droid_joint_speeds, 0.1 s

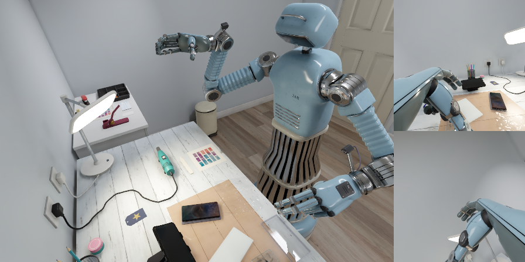R joints 61 35 8 133 20 -94 86, 564 -163 1308, 64 70 -32, 77 -55 33, 108, tips 16 23 126, 25 155 127, 7 155 127, -11 156 122, -28 156 103. L joints -10 37 41 124 79 -62 12, 437 359 951, 23 -56 -80, -97 -11 -21, 108, tips 16 -22 126, 26 -155 127, 7 -155 127, -10 -63 73, -21 -61 63. Torso joints 342. Camera 828 601 1502, -31 -76 -57, -90 44 -9

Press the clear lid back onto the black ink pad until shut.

[-0.01, 0.00, 0.00, -0.01, 0.00, 0.01, 0.00, 0.00, 0.000, 0.000, 0.000, 0.000, 0.000, 0.000, 0.000, 0.000, 0.000, 0.000, 0.000, 0.000, 0.000, 0.000, 0.000, -0.17, -0.19, -0.17, -0.23, -0.03, 0.19, -0.83, 0.00, 0.000, 0.000, 0.000, 0.000, 0.000, 0.000, 0.000, 0.000, 0.000, 0.000, 0.000, 0.000, 0.000, 0.000, 0.000, 0.001]
